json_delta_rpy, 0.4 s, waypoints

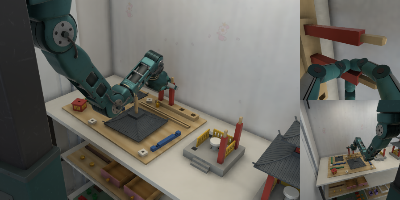R 663 -115 129, 79 -26 -56, 30 -63 72, 11, tips 0 -7 152, 6 4 153, -24 14 152. Base. Camera -465 -523 732, 79 36 -50, 42 -91 2

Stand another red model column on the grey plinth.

{"arm": {"position": {"x": 0.1, "y": 0.0, "z": 3.7}, "grip": 0.04, "thumb": {"thumb_x": 0.0, "thumb_y": 17.7, "thumb_z": -10.7}, "index": {"index_x": -24.5, "index_y": -13.7, "index_z": -18.5}, "middle": {"middle_x": 21.4, "middle_y": -12.2, "middle_z": -11.3}}, "base": {"forward": -0.1, "left": 0.0, "turn_left": 0.0}}
